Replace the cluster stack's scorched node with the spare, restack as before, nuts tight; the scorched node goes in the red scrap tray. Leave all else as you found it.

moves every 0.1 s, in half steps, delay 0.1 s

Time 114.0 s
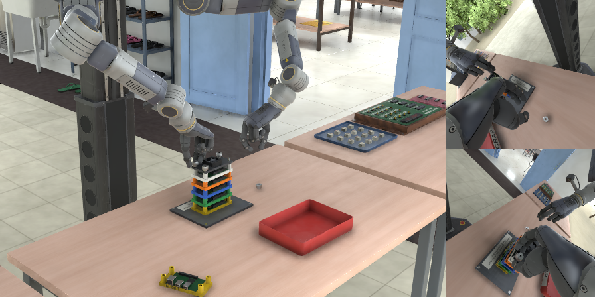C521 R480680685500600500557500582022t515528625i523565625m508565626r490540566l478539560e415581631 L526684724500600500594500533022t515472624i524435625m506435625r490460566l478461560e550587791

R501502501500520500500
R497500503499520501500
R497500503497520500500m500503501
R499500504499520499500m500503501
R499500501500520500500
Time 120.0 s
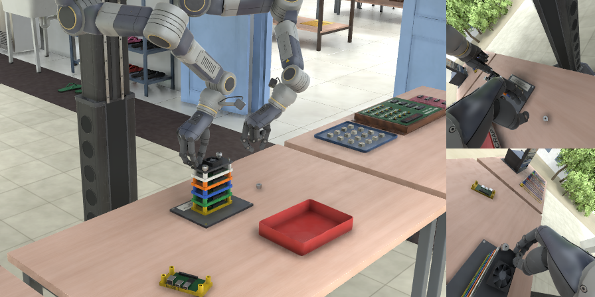C521 R482680684500600500430500428008t515534624i524555625m506559626r490543556l478542551e464580661 L526684724500600500594500533022t515472624i524435625m506435625r490460566l478461560e550588791

hold
Rt499511496i499497499m500494497
Rt500504499i500499500m500498499
R496500501500504500500t500499500i500501500m500501500
R496500501500510500500t500498500i500502500m500502500
R497500503501520499500t499497500i500503500m500503500
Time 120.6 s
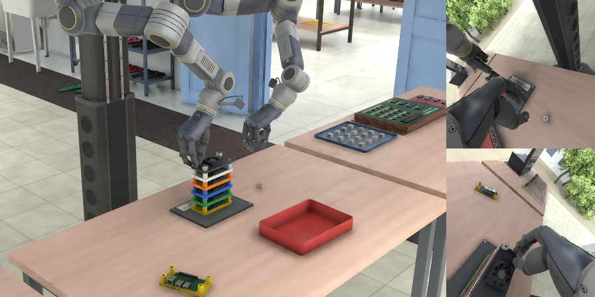C521 R482680684500600499433500426010t515533625i525556625m506560626r490543556l478542551e464580661 L526684724500600500594500533022t515472624i524435625m506435625r490460566l478461560e550588791

R496500501501554499500t500496500i500504500m500504500
R496500501501590499500i500508500m500504500r500499502l500500502
R497500500500608500500i499507500r500498506l501498505
R499498499500612500500i499504500r500499504l501497505
R497498500501612499500l500498504
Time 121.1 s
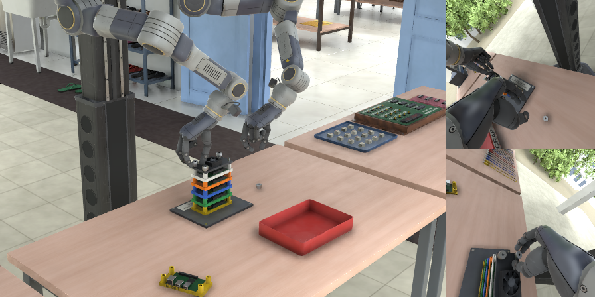C521 R481680684500600500402500478022t515528625i524564625m506565626r490542559l478541553e460585656 L526684724500600500594500533022t515472624i524435625m506435625r490460566l478461560e550588791

R497500500501610499500r500498503l500500503
R497500500501610499500r500498504l500500502
R497498500500612500500l500500502
R496498499500612500500r500500502
R497500500501610499500l501500501
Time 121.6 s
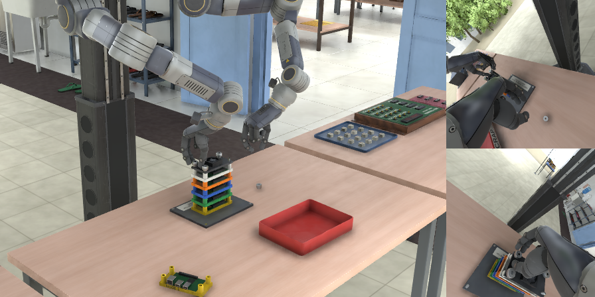C521 R482680684500600500426501567023t515528625i524565625m506566626r490539564l478539558e443589642 L526684724500600500594500533022t515472624i524435625m506435625r490460566l478461560e550588791

R496500501501610499500r500501501
R496498501500612500500
R497498500500610500500
R497500500500604497500
R501500499500578497500
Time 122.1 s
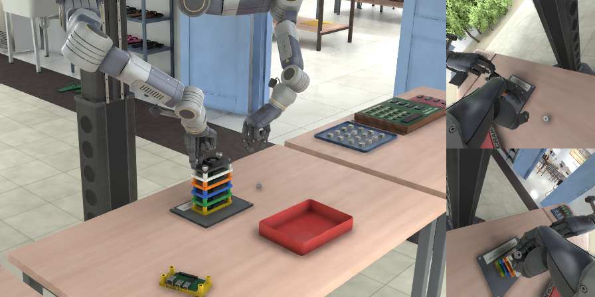C521 R481680684499600500523500597023t515528625i524565625m506566626r490540566l479539559e419586632 L526684724500600500594500533022t515472624i524435625m506435625r490460566l478461560e550588791

R506498494499546499500m499498499
R504502499500526500500m499500500
R501502501500522500500
R499502501499522499500m499502501
R496500504497522500500
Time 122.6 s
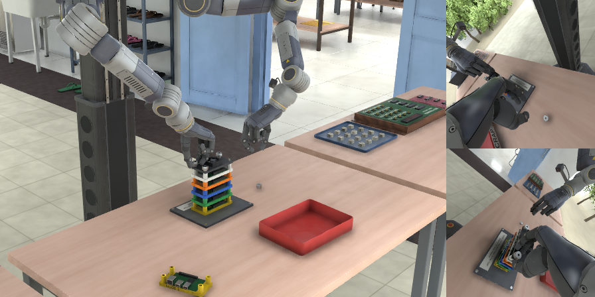C521 R482680684500600501572499570021t515528625i524565625m506563624r490540566l479539559e419576632 L526684724500600500594500533022t515472624i524435625m506435625r490460566l478461560e550588791

R497500503499522501500m500503501
R500500503500520500500m500503501
R501500501501522499500m501503501
R499500501500524500500e520490509
R499498501500540500500e514500506
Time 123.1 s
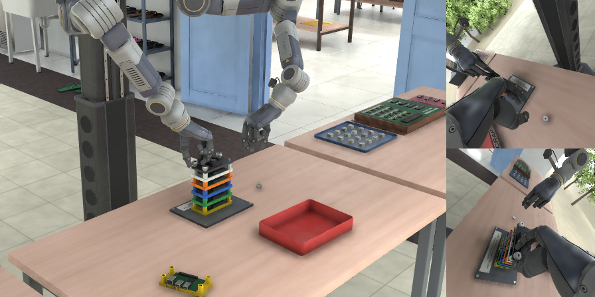C521 R481680684501600501585499553022t515528625i524565625m506564625r490540566l479539559e428567635 L526684724500600500594500533022t515472624i524435625m506435625r490460566l478461560e550588791

R499500501500558500500e508514500
R497502500500568500500m500499500e500536494
R497500500499584501500e493562487
R497500500499600501500e511584497
R496500501500610500500
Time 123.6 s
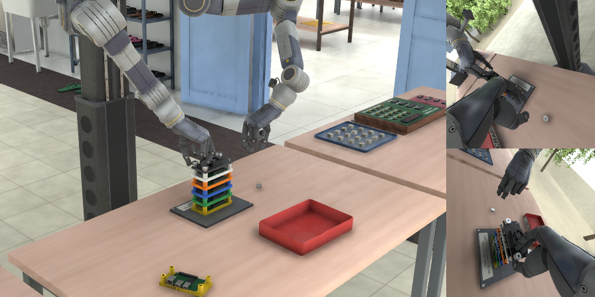C521 R482680684501600501600499508023t515528625i524565625m506566626r490540566l479539559e428575635 L526684724500600500594500533022t515472624i524435625m506435625r490460566l478461560e550588791

R499500499500614500500e541608525
R497502494500614500500m499500500e548600537
R499504496500614500500
R499502499500612500500e543586553
R499500501500610500500e539568551
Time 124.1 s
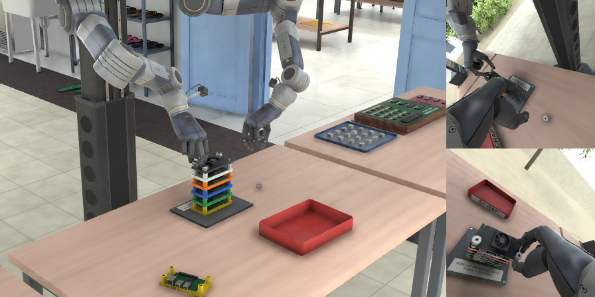C521 R481680684500600500549500413022t515528625i524565625m506565625r490540566l479539559e437602641 L526684724500600500594500533022t515472624i524435625m506435625r490460566l478461560e550588791

R500498503499576499500
R497500503499532501500
hold
hold
R500498497500498497500t500503500i500499500m500498500
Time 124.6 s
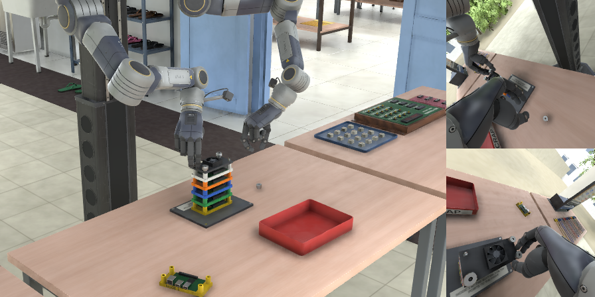C521 R481680685499600500496500400022t515528625i524565625m506565625r490540566l479539559e442613649 L526684724500600500594500533022t515472624i524435625m506435625r490460566l478461560e550588791

Rt500506500i500495500m500495500
R499498499500496500500t500506500m500495500
R497498500500496500500t500506500i500495500m500495500
R497498500499496499500t500501499i500495500m500495500
R497500500500496500500i500495500m500499499
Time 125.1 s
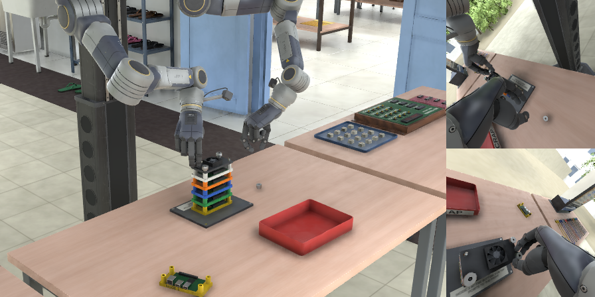C521 R481680684500600500498500400014t515532625i524561625m506560626r490540566l479539559e442612649 L526684724500600500594500533022t515472624i524435625m506435625r490460566l478461560e550588791

R497500500500490500500i500495500m500500499
R497500500500480500500t500505499i500499499m500497499
R499498501500444500500t500510498i499498499m500495499r500500499l500500499e492456474
R499498501500406500500t500511497i499498498m500495498r500500497l500500497e482424459
R497498500499390499500t500511497i499497499m500494498e470408451
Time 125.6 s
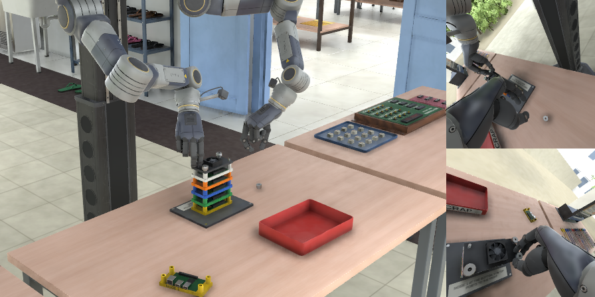C521 R482680684500600500521500402010t516532625i524557625m506559626r490540565l479539559e441608646 L526684724500600500594500533022t515472624i524435625m506435625r490460566l478461560e550588791

R497498497499388499500t500512497i499496499r500500497l501500497e461398454
R497498497500388500500t500513496i499496499m500493497r500500497e431414452
R497500497501390501500t499515495i499496498r500500497l501501498e400446455
R497498497500390500500r500500497l500500498
R500498497500392497500t498514496l500500498
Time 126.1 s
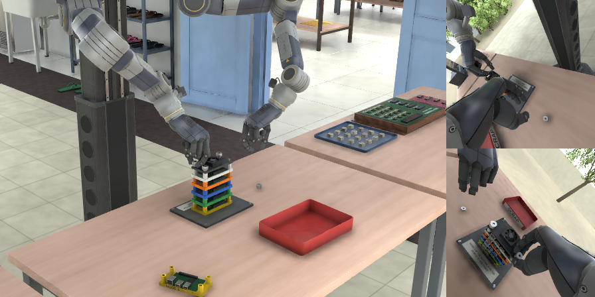C521 R481680685499600500595501469009t517533625i523556625m507558625r490540561l479540555e426586634 L526684724500600500594500533022t515472624i524435625m506435625r490460566l478461560e550588791

R500498497500392497500t497513496r500501497l500500498
R501498496500390500500
R503498497500388500500
R503498497500386500500m499492496r499501499l500501499e542484518
R504498499501388499500e539520512
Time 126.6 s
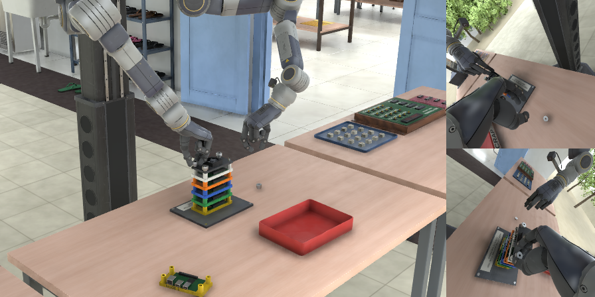C521 R481680685500600500574500567009t517534624i524557625m507558626r491541557l479540552e427568635 L526684724500600500594500533022t515472624i524435625m506435625r490460566l478461560e550588791

R503498500501388499500e528550503
R503498500499388499500t497513496r500502499l500501499e530570505
R504498499497388500500e553562521
R504498501499388501500
R504498501500388500500e576534546 Le500502497
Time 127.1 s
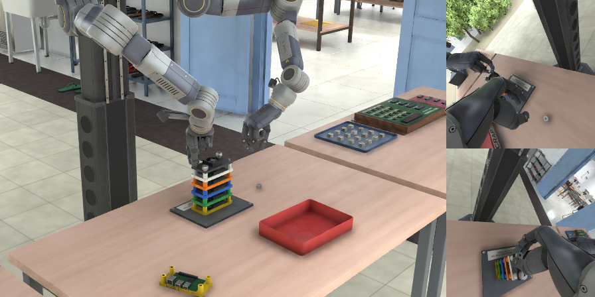C521 R481680684501600500477500597008t516534624i523557625m506559625r490543556l478542551e437579638 L526684724500600500594500533022t515472624i524435625m506435625r490460566l478461560e550588791

R503498503500388500500
R503500503499390499500
R501500504499388499500e566504559 Le500504497
R501498504500388500500e550508549 Le500504497
R500500506499388501500t497512496m500490496 Le502496493
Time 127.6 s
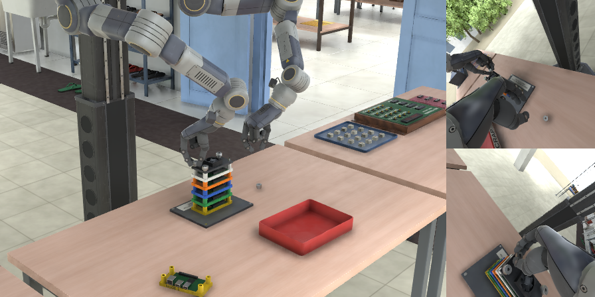C521 R481680684501600500407501538008t516534624i523556625m506559625r490543556l478542551e455583651 L526684724500600500594500533022t515472624i524435625m506435625r490460566l478461560e550588791

R499500504499388499500
R499498504500392500500e522494526
R499498504500400500500
R497500503500438500500i500497500
R496500504500478500500
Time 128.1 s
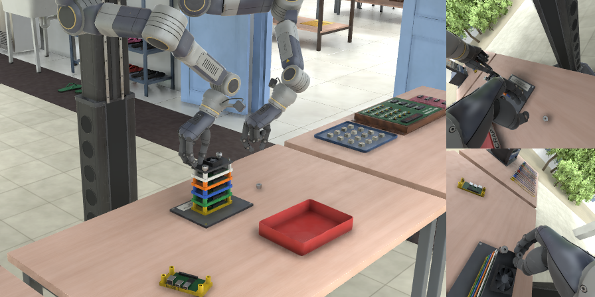C521 R482680684500600500421500439009t515534624i523556625m507559626r490543556l478542551e463580660 L526684724500600500594500533022t515472624i524435625m506435625r490460566l478461560e550587791

Rt497511496i500498499m499491496
Rt498512496i499497499
Rt498510497i499498499m499492497
Rt499504499i500499500m500497499
R496500501501504499500t500499500i500501500m501501500
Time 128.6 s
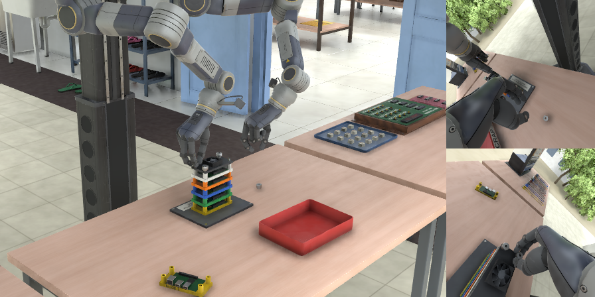C521 R482680684500600500434500425009t515534624i524556625m506559626r490543556l478542551e464580661 L526684724500600500594500533022t515472624i524435625m506435625r490460566l478461560e550587791

R497500503501510499500t500498500i500502500m501502500
R497500503500520500500t500497500i500503500m500503500
R496500501500554500500t500496500i500504500m500504500
R497500500501592499500i500507500m499504500r500499502l500499501
R499500499501608499500t500498500r500498506l501498505
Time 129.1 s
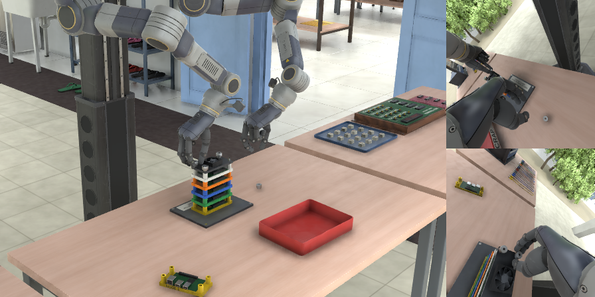C521 R481680684500600500414500448018t516529625i524561625m507564626r490543556l478542551e463581660 L526684724500600500594500533022t515472624i524435625m506435625r490460566l478461560e550587791

R499500499500612500500m500501499r500499504l500498504
R496498499500612500500r500497504l501498504
R496498499501610499500r500498504l500499504
R497500500501610499500i499500500
R496500501500612500500r500500502l500500503
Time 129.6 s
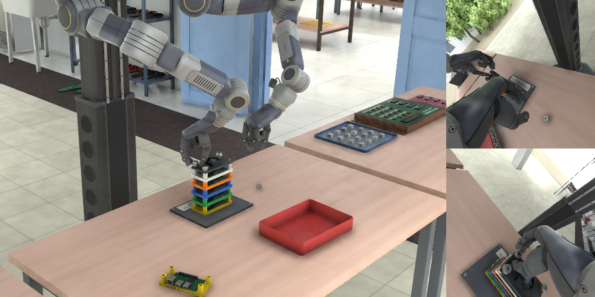C521 R482680684501600500413501550023t515528625i524566625m507565625r490539563l478539558e451588648 L526684724500600500594500533022t515472624i524435625m506435625r490460566l478461560e550587791

R496498501500612500500r500500502
R497498500501610499500
R497498500501610499500r500501501
R497500500501612499500
R497500500500610500500
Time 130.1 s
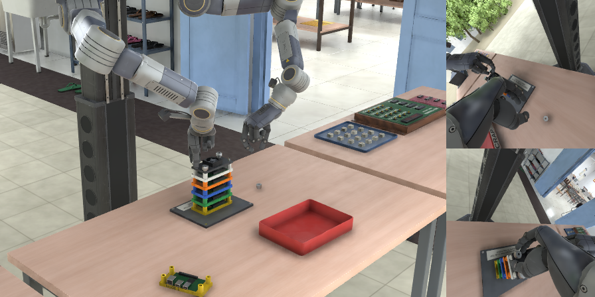C521 R482680684500600500501500600023t515528625i523566625m507565625r490540566l478539560e427589634 L526684724500600500594500533022t515472624i524435625m506435625r490460566l478461560e550587791

R496498501500604500500
R500498500500578497500m499500500
R504500499500546497500m499501501
R501502501500528500500
R500500500500524500500
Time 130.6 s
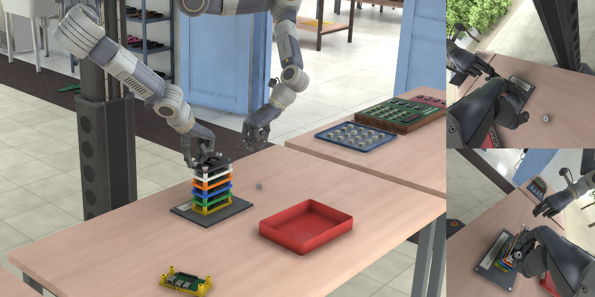C521 R481680684500600500567499574022t515528625i523566625m506564625r490540566l478539560e417579631 L526684724500600500594500533022t515472624i524435625m506435625r490460566l478461560e550587791

R499500501499524499500
R496500504499522501500m499502501
R497500503499522501500
R500500503500524500500m500502501
R501498501501524499500e527482513
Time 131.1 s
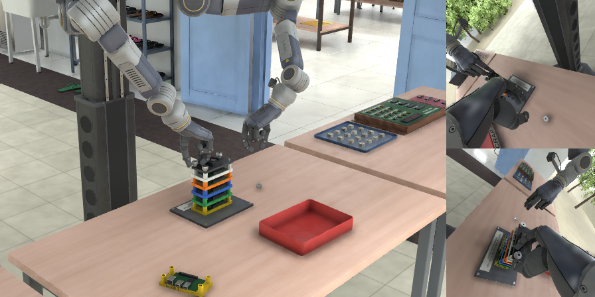C521 R481680684500600500581500559022t515528625i523566625m506565625r490540566l478539560e425569634 L526684724500600500594500533022t515472624i524435625m506435625r490460566l478461560e550587791

R499498501501532499500e511500506
R499500501499548499500e510508502
R497502500499560501500m500500499e511518500
R497502500500568500500i501501500m500499499e496540490
R499500501500586500500e490576487
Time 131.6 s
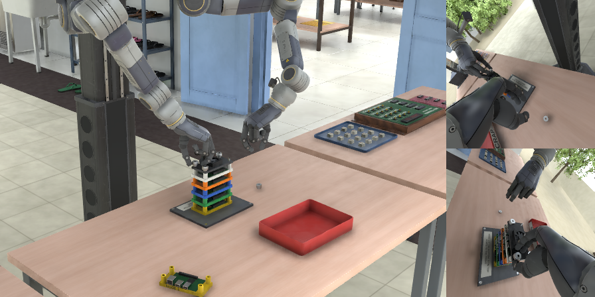C521 R482680684501600500598499518023t515528625i523565625m506566625r490540566l478539560e429568636 L526684724500600500594500533022t515472624i524435625m506435625r490460566l478461560e550587791

R497500500500602500500
R496500499500610500500t500501500e530604513
R497500497500614500500e546604530
R499502496500616500500e546608542
R500502500500614500500m500501501e545598549
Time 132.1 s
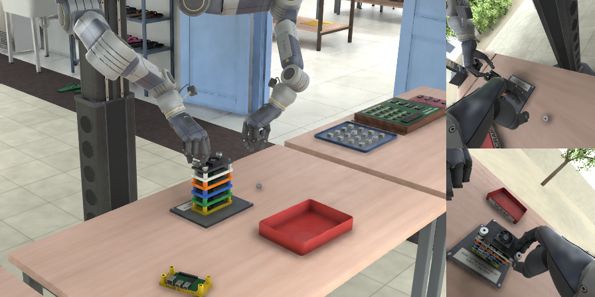C521 R481680684501600500570500428022t515528625i524565625m506565625r490540566l478539560e433593637 L526684724500600500594500533022t515472624i524435625m506435625r490460566l478461560e550587791

R500500500500612500500e543578553
R499500501500602500500
R497500503500562500500
R497500500499522499500
R499498499499504499500
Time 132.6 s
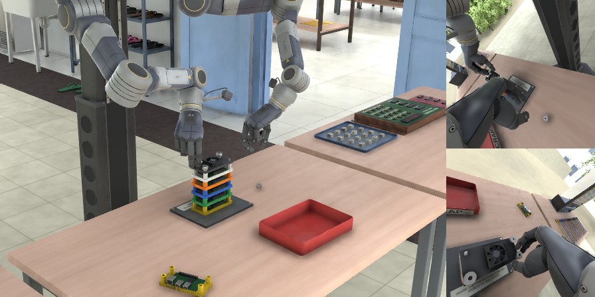C521 R481680684500600500496500400022t515528625i524565625m506565626r490540566l478539560e441614649 L526684724500600500594500533022t515472624i524435625m506435625r490460566l478461560e550587791

hold
Rt500505500i500497501m500495500
R499500499500498500500t500506500i500496501m500494500
R499498499500496500500t499506500i500495500m500494500
R497498500t500500499i499493499m500494499
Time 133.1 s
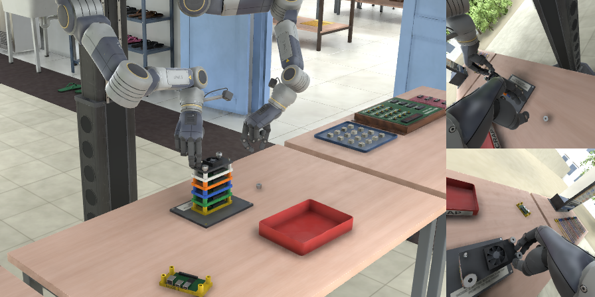C521 R481680684500600500496500400015t515532625i524562626m506561626r490540566l478539560e441614649 L526684724500600500594500533022t515472624i524435625m506435625r490460566l478461560e550587791

R497498500500498500500t500500499i500493499m500498499
R497500500500496500500m500499499
R497500500500494500500t500504499i499500500m500497499e504488496
R497498503500490500500t500509498i499499499m500495498r500500499l501501499
R497498503500480500500t500511497i499497499m500495498r500500497l501500497
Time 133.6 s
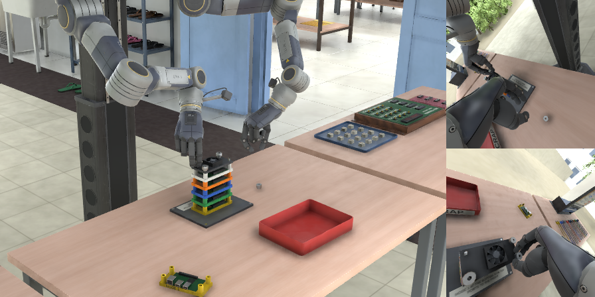C521 R481680684500600500501500400012t516531624i524557625m507558626r490540566l478539560e441613648 L526684724500600500594500533022t515472624i524435625m506435625r490460566l478461560e550587791

R497498500500444500500l501500497
R499498499500408500500m499494498r500500497l501500497e479426456
R499498499499392499500r500500497l501500497
R499498499499388499500t500510497i499496498r500500497e461400454
R499498499500388500500t500512496r500500497l500500498e440408455
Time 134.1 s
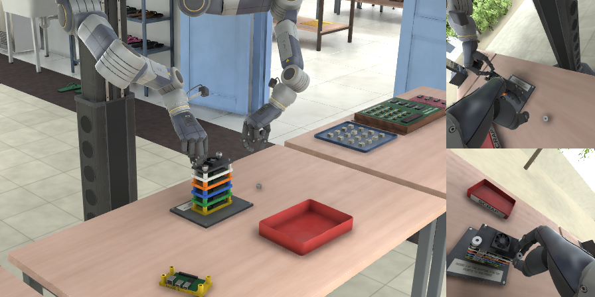C521 R482680684500600500558500418010t516532624i524556625m506558626r490540561l479539555e438599641 L526684724500600500594500533022t515472624i524435625m506435625r490460566l478461560e550587791

R497498497500388500500t500514496i499496498m500494497r500500497l500500498e419424459
R499498499501388499500t499513496
R500498497501388499500t498513496r499501498l500501498
R500498497500388500500
R500498497500388500500
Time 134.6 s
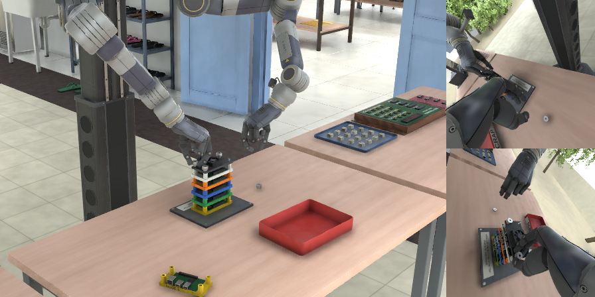C521 R481680685500600500598500521009t517533624i524557625m506558625r490540557l479540552e423576633 L526684724500600500594500533022t515472624i524435625m506435625r490460566l478461560e550587791

R501498499500388500500r500502499l500501499
R503498497501388499500e535494513
R503498497501388499500e532524508
R503498500501388499500e528556503
R503498500499388499500t497512496r500501499l500501500e535568508
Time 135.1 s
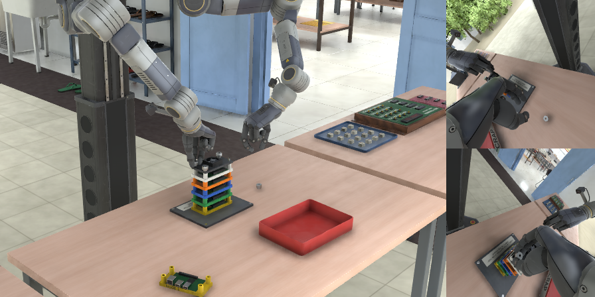C521 R481680685500600500529500596009t516533624i524557625m506558626r490542556l478541551e430570636 L526684724500600500594500533022t515472624i524435625m506435625r490460566l478461560e550587791

R503498500497388500500e553562521
R503500500499388501500
R504500501500392500500
R504498501500406500500t501511497m500491496
R503498503500424500500
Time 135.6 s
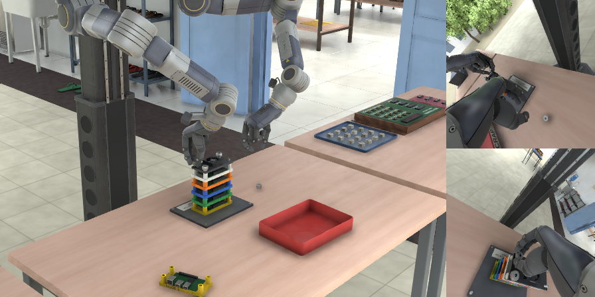C521 R481680684500600500439500579009t514534624i524556625m506559626r490543556l478542551e445581643 L526684724500600500594500533022t515472624i524435625m506435625r490460566l478461560e550587791

R503496503500456500500
R501494504
R500492503
R500494503t500509497i499497499m499492496
R500496503t500507498m499493497
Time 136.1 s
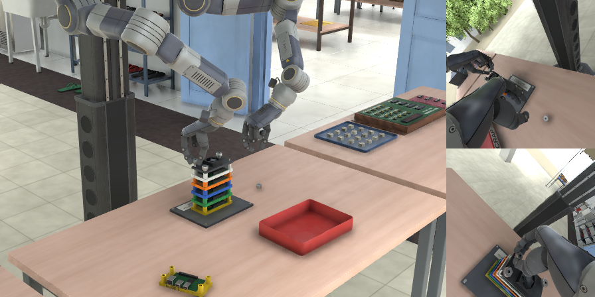C521 R481679684500600500415500552009t515534624i524556625m507559626r490543556l478542551e452581648 L526684724500600500594500533022t515472624i524435625m506435625r490460566l478461560e550587791

hold
Rt500509498
Rt500510497i499496499m499492497
R499498501499504499500t500512496m499491496
R499494501499518499500i499495498
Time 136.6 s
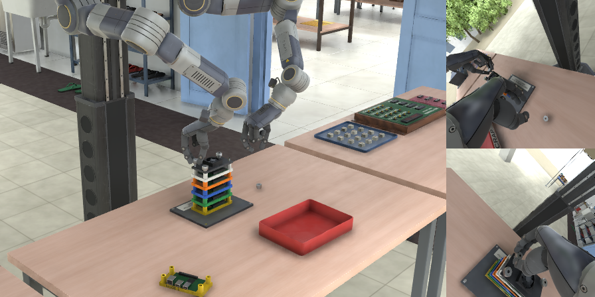C521 R481679684500600500415500553009t515534624i523557625m506559626r490543556l478542551e452581648 L526684724500600500594500533022t515472624i524435625m506435625r490460566l478461560e550587791

R499492501501538499500t500511497m500491496
R499492501501564499500
R497494500500584500500t499507498i500498500m500493497
R496496499500594500500
R496496499501598499500t500509497i499497499
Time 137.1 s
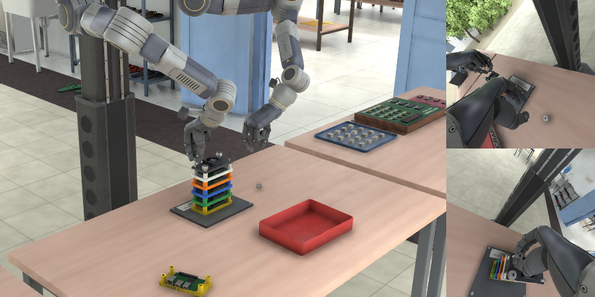C521 R482677684500600499455501589010t515533624i524556625m506559626r490543556l478542551e443580641 L526684724500600500594500533022t515472624i524435625m506435625r490460566l478461560e550587791

R497496500501600499500t500511497m500493497
R497496500500600500500t500512496i499496498m500492496
R499498501500600500500
R499498501501600499500
R499496501500598497500i499497499
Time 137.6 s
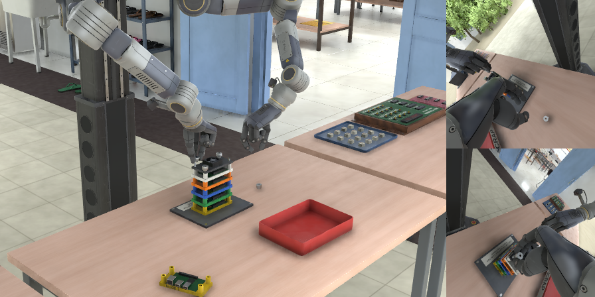C521 R481677684499600500546500589009t515533624i523556624m506559626r490543556l478542551e424574633 L526684724500600500594500533022t515472624i524435625m506435625r490460566l478461560e550587791

R500496503499598499500
R503496503501598499500e552456528
R504494501500598497500e545488520
R500494497499594499500e517530500
R496496496497590500500e490578481
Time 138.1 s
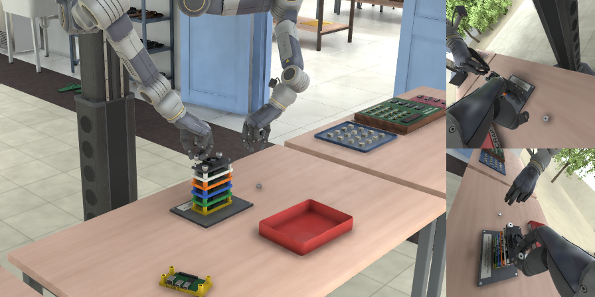C521 R482675685501600501599499516008t515534624i523554624m506559626r490543556l478542551e430563638 L526684724500600500594500533022t515472624i524435625m506435625r490460566l478461560e550587791

R496494496497578500500m499490496e476598476
R494490497499562501500
R493482493500542500500
R489478486499524499500t499510497i501500500m500490495
R478484469499522499500
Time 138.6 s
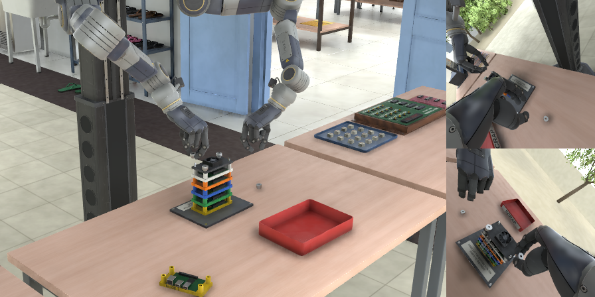C521 R480672683500600500591500458007t516534624i523554624m506559626r490543556l478542551e428580634 L526684724500600500594500533022t515472624i524435625m506435625r490460566l478461560e550587791

R465498450500530500500
R457522439500540500500t498510497i499498499m500491496e454522487
R454544436500546500500e458540491
R458564443500548500500e463564497
R464578449500550500500e453592504
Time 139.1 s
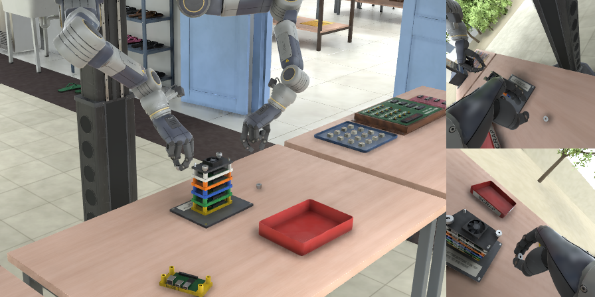C521 R470678668500600500571500430007t515534624i523553623m507559626r490543556l478542551e416584631 L526684724500600500595500533022t515472624i524435625m506435625r490460566l478461560e550587791

R465586453499550501500e452600511
R465588456499548501500e467586518
R468586456499548499500e480570520
R469584457499546499500
R478576469500542500500e473576532
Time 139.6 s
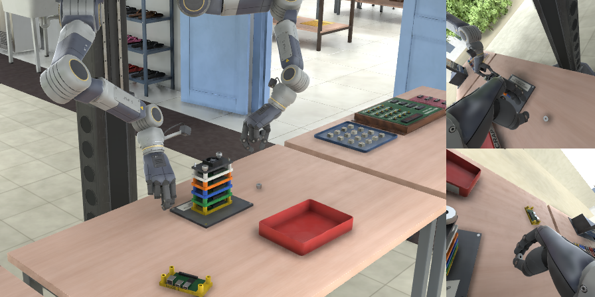C521 R463699656500600500536500407007t515534624i523553623m507559626r490543556l478542551e406607634 L526684724500600500594500533022t515472624i524435625m506435625r490460566l478461560e550587791

R485566481500536500500e475574538
R490550493499526501500
R497534500499516501500
R500518503500508500500
hold
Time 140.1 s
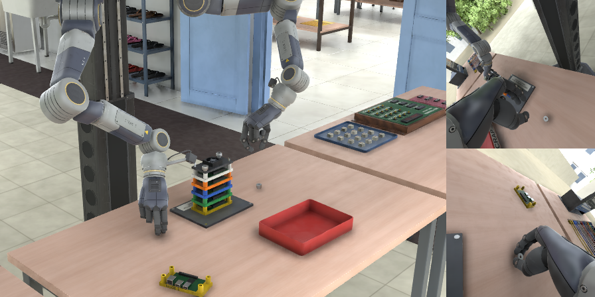C521 R459716652500600500507500400007t515534624i523553623m507559625r490543556l478542551e402623642 L526684724500600500594500533022t515472624i524435625m506435625r490460566l478461560e550587791

hold
hold
R497500500500500500500
hold
hold
hold
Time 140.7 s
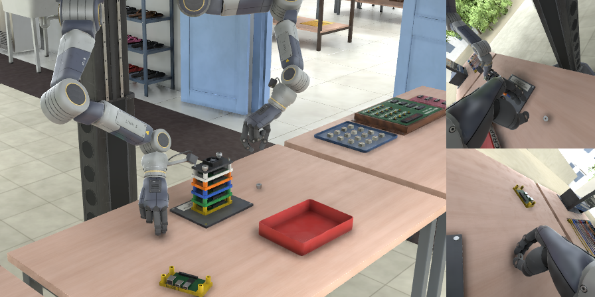C521 R459716651500600500506500400007t515533624i523553623m507559625r490543556l478542551e403624643 L526684724500600500594500533022t515472624i524435625m506435625r490460566l478461560e550587790

Rt499507498m499494497 L492494497500518500500
R499502501500498500500t500502500m500498500 L486488491500538500500
Rt500499500i500501500m500501500 L478482483501560499500
Rt500498500i500503500m500502500 L471478478501578499500
R497500500501500499500t500497500i500504501m500503500 L468474476500590500500
